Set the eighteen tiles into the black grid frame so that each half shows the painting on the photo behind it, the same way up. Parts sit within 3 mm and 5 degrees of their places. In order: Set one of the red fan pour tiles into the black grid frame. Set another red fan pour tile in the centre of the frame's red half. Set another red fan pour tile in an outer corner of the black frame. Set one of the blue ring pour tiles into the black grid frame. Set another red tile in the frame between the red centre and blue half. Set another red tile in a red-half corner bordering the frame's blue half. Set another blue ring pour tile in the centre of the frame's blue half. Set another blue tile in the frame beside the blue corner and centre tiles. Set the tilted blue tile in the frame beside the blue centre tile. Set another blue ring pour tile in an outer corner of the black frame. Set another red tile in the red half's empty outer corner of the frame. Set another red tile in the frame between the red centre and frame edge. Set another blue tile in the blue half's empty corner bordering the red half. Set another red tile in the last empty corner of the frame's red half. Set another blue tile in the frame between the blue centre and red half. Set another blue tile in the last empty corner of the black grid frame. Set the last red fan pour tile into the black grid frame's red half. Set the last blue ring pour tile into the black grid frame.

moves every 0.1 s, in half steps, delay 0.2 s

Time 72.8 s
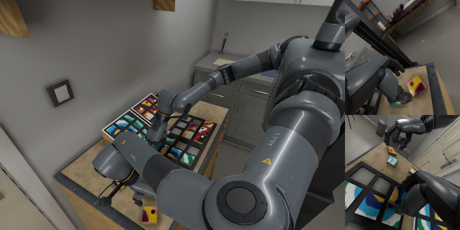C537 R489646378505599509446510417045t517516623i526578625m506578625r487542556e569588453 L488644318500600500400500499062t516493623i527414625m506414625r487459566e525560272

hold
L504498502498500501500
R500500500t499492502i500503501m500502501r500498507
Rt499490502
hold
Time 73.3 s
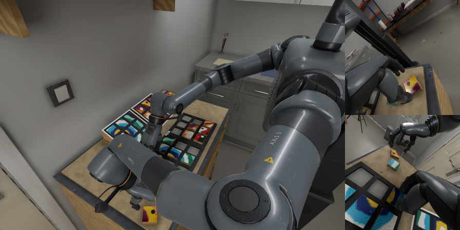C537 R486646375505600509453510412026t518529622i526571624m506572624r487542556e564585445 L487644317500600500400500498062t516493623i527414625m506414625r487459566e525560272

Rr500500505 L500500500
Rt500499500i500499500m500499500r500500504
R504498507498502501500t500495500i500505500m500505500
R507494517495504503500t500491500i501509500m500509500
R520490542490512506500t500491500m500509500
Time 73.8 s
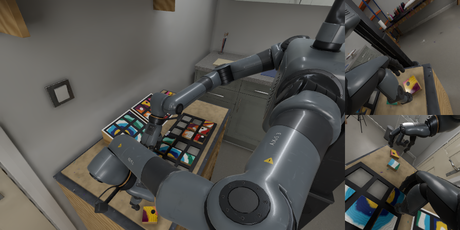C537 R486646375504600509453510412039t517519624i526574625m506574625r487540566e564585445 L487644317500600500400500498062t516493623i527414625m506414625r487459566e525559272

R538490573488524507500
R553492601491532505500
R558494619495538503500
R558498626498540501500
R554500626500540500500
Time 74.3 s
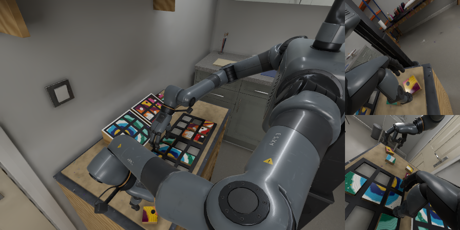C537 R494644392500600501436500423057t516510624i527583625m506584625r487540567e577590462 L487644317500600500400500498062t516493623i527414625m506414625r487459566e525559272

R549502627500542500500
R544502630500542500500
R541502632501540497500
R535500635501540497500
R528500634500540500500
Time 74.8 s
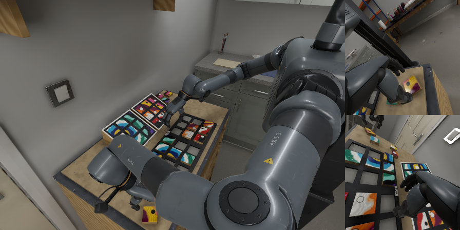C537 R508644427499600500412499453058t516510624i527583625m506584625r487540567e606593481 L487644317500600500400500498062t516493623i527414625m506414625r487459566e525559272

R518500633500540500500e560474523
R508500635502540499500e541474518
R499500635502540499500e526480513
R487502635500540500500
R472500633500542500500
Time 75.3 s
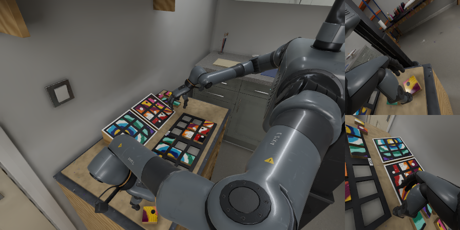C537 R514644460500600500401500486058t516510624i527583625m506584625r487540567e624586488 L487644317500600500400500498062t516493623i527414625m506414625r487459566e525559272

R453498625500542500500
R437498618502540499500
R421500607503540501500
R408502596503540501500
R411504573501534502500
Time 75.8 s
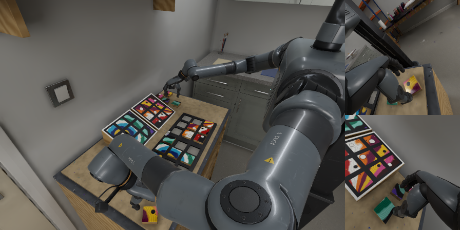C537 R505644495500600499403501524058t516510624i527583625m506584625r487540567e618586487 L487644317500600500400500498062t516493623i527414625m506414625r487459566e525559272

R421504551501528502500
R447504529503518501500
R475502508
R493502500503502501500
L503498501
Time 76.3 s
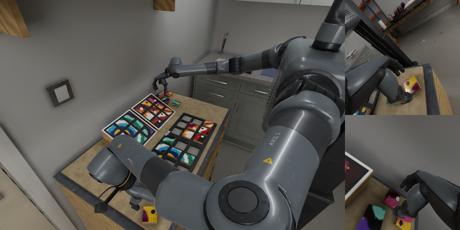C537 R484646514500600499414501551058t516510624i527584625m506584625r487540567e592585479 L487645316500600500400500498062t516493623i527414625m506414625r487459566e525559272

R500500500
hold
hold
hold
hold
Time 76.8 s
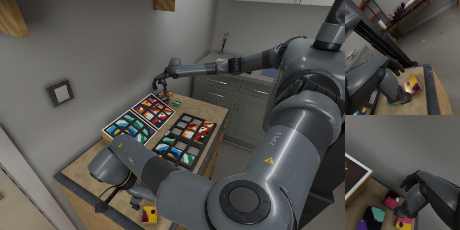C537 R483646514500600500414500551058t516510624i527584625m506584625r487540567e591585478 L487644317500600500400500498062t516493623i527414625m506414625r487459566e525559272

R500508500
R500518500
R498528501500498500500
R498532501
R500532500
R502528499t500504500i500498500m500497500
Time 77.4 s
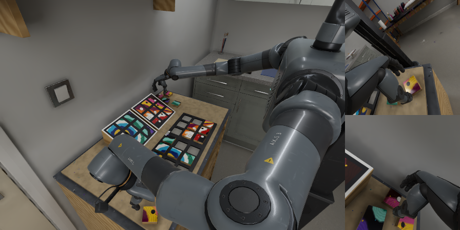C537 R483649515500600500414500551058t516510624i527584625m506584625r487540567e590586477 L487644317500600500400500498062t516493623i527414625m506414625r487459566e525559272

R500522500t500506500i500496500m500495500
R501512502m500495500
R500506500t500504500i500495500m500495500
Rt500504500i500495500m500496500
Rt500502500i500499500m500499500
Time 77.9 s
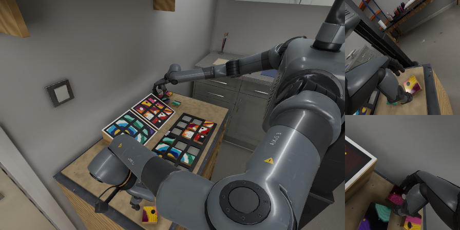C537 R483656515500600500414500551051t516513624i527581625m506581625r487540567e588588474 L487644317500600500400500498062t516493623i527414625m506414625r487459566e525559272

Rt501507499i500498499m500497499r500500498
R500496500t501512498i500496499m500495498r500500497
R500488500t501513498i500494499
R500468500t501513498i499493499m500493498r500500497e510486517
R504450500m500492499r500500497
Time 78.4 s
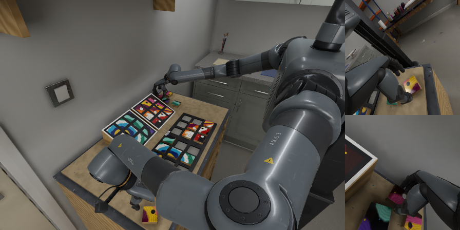C537 R483656515500600500414500551046t517516624i526579625m506578624r487540565e588588474 L487644317500600500400500498062t516493623i527414625m506414625r487459566e525559272

R519440496
R537442488r500500497
R566450478
R593458468
R609464464r500501497
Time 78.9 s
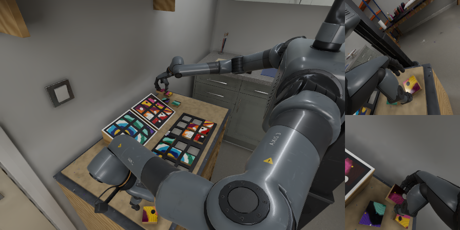C537 R487644513500600500414500551045t517516623i526578624m506578625r487540561e596585481 L487644317500600500400500498062t516493623i527414625m506414625r487459566e525559272

R615470462e619484529
R614478461e615474522
R608484462
R592492467r500501499
R571496474
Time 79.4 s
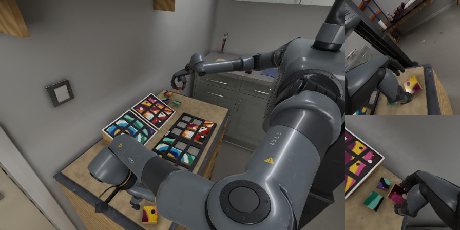C537 R515634504499600500414499551045t517516623i526578624m506578625r487541557e627583489 L487644317500600500400500498062t516493623i527414625m506414625r487459566e525560272

R540500486
R516502495
hold
hold
hold
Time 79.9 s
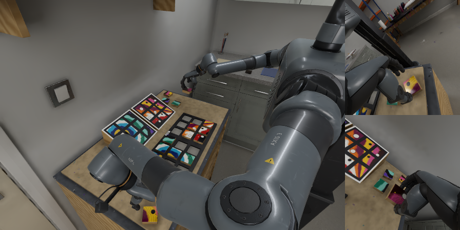C537 R531633498500600500414500551045t517516623i526578624m506578625r487542556e643578490 L487644317500600500400500498062t516493623i527414625m506414625r487459566e525559272

hold
hold
R501500495500504500500
R501502486500512500500
R500508468500530500500
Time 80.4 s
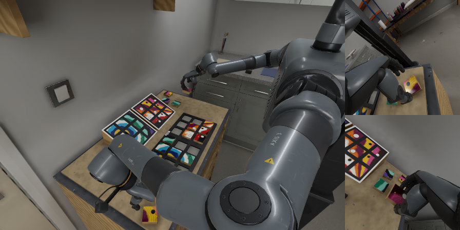C537 R531633498500600500414500551045t517516623i526578624m506578625r487542556e643578490 L487644317500600500400500498062t516493623i527414625m506414625r487459566e525559272

R500514449500548500500
R498516434502562499500
R496518423502570499500
R496518419500574500500e421572453
R498516422500572500500
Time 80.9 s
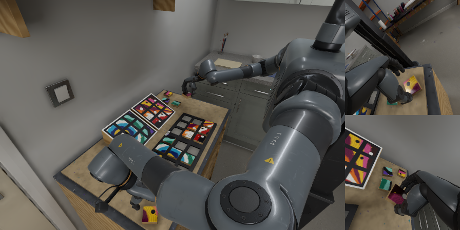C537 R530636486500600500441500581045t517516623i526578624m506578625r486542556e636589485 L488644317500600500400500498062t516493623i527414625m506414625r487459566e525559272

R499512443500552500500
R500508465500530500500
R501506478501520497500
R502506480501518497500
R499504479500518500500
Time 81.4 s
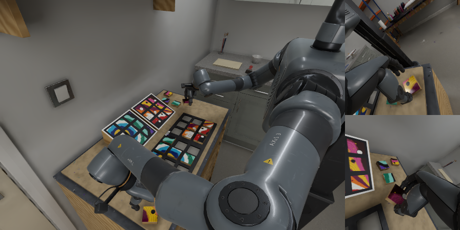C537 R530639470499600500485500599045t517516623i526578624m506578625r486542556e620604474 L487644316500600500400500498062t516493623i527414625m506414625r487459566e525559272

R490502471499516503500e470492501
R479500461498512504500t500513498r500501500e442418567
R498508473499524498500e426364595
R514520469500550496500e410378556 L499500503
R510524446499564498500e397416507
